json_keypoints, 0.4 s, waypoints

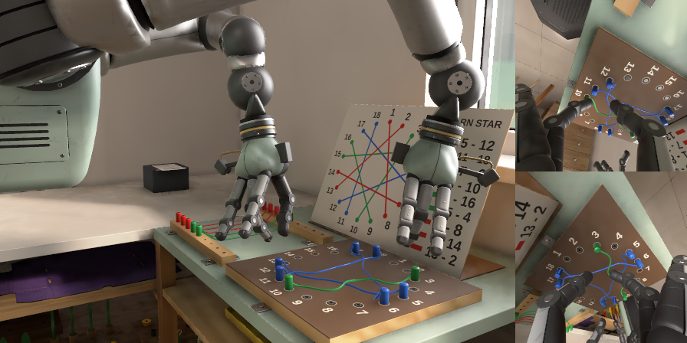R 577 -157 96, -25 8 -97, -54 -84 7, 24, tips 0 -22 145, 23 100 132, 0 20 146, -23 101 130. L 397 -53 95, 7 -26 -96, 87 49 -7, 24, tips 0 22 145, 23 -100 131, 0 -20 147, -23 -100 132. Base. Camera 98 -721 313, 37 91 -17, 93 -37 0
{"right": {"points": [606.2, -167.2, 212.2, 588.4, -138.9, 94.9, 564.7, -175.9, 97.8], "thumb": [0.0, -21.6, 144.8], "index": [23.0, 99.8, 131.8], "middle": [0.0, 20.1, 146.3], "ring": [-23.0, 101.4, 130.2]}, "left": {"points": [387.9, -21.3, 210.8, 415.8, -42.0, 93.8, 377.3, -63.9, 96.9], "thumb": [0.0, 21.9, 144.6], "index": [23.0, -100.5, 131.1], "middle": [0.0, -20.2, 147.0], "ring": [-23.0, -100.0, 131.5]}, "base": [0.0, 0.0, 0.000]}

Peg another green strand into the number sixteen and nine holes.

{"right": {"points": [536.9, -142.0, 212.9, 532.9, -108.7, 95.6, 495.1, -132.3, 98.6], "thumb": [0.0, -21.5, 144.9], "index": [23.0, 102.8, 128.8], "middle": [0.0, 20.4, 146.4], "ring": [-23.0, 102.0, 129.7]}, "left": {"points": [437.1, 112.8, 211.6, 457.4, 85.3, 94.5, 414.0, 75.6, 97.7], "thumb": [0.0, 22.7, 145.1], "index": [23.0, -102.9, 128.8], "middle": [0.0, -20.0, 147.0], "ring": [-23.0, -104.1, 127.4]}, "base": [0.1, 0.0, 0.000]}
